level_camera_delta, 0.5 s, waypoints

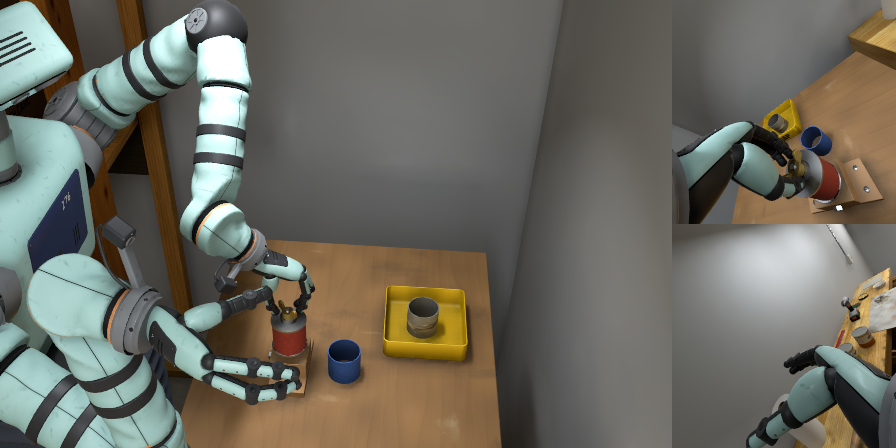R -60 504 494, 95 7 30, 29 13 -95, 81, tips 13 -10 103, 18 89 104, 3 90 105. L -83 826 868, 0 100 0, -96 0 -27, 23, tips 13 -21 105, 20 -57 106, 5 -57 105. Base. Camera 965, 0 61 79, 100 1 0

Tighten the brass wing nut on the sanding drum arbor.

R500500500 L501503500500557500480t501490498i500505499m500504499 B500500500
